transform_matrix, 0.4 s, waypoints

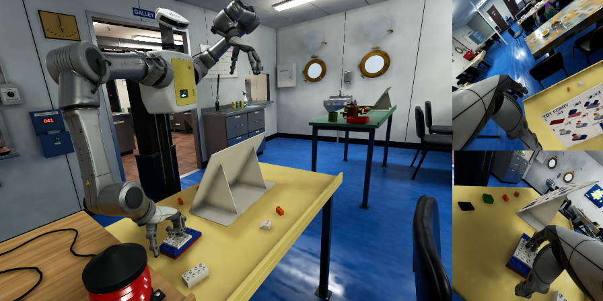R 304 -573 48, 1 3 -100, 24 97 3, 78, tips 11 3 134, 25 98 135, 7 97 132, -11 44 71. L 430 -39 542, -9 5 -99, -97 21 10, 104, tips 9 10 133, 25 -112 135, 6 -113 135, -11 -113 131. Base. Camera 683 -1054 477, -32 91 -27, 95 31 -8
right matrix: -0.971 0.239 0.012 0.304 0.239 0.970 0.030 -0.573 -0.005 0.032 -0.999 0.048; gripper: 0.078; thumb: 0.011 0.003 0.134; index: 0.025 0.098 0.135; middle: 0.007 0.097 0.132; ring: -0.011 0.044 0.071
left matrix: -0.215 -0.972 -0.091 0.430 -0.976 0.212 0.047 -0.039 -0.026 0.099 -0.995 0.542; gripper: 0.104; thumb: 0.009 0.010 0.133; index: 0.025 -0.112 0.135; middle: 0.006 -0.113 0.135; ring: -0.011 -0.113 0.131
base: 0.000 0.000 0.000

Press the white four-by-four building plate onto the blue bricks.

right matrix: -0.971 0.239 -0.006 0.302 0.239 0.971 -0.002 -0.576 0.005 -0.004 -1.000 0.039; gripper: 0.079; thumb: 0.011 0.004 0.134; index: 0.026 0.098 0.135; middle: 0.007 0.099 0.137; ring: -0.011 0.044 0.072
left matrix: -0.216 -0.972 -0.093 0.433 -0.976 0.212 0.049 -0.042 -0.028 0.101 -0.994 0.542
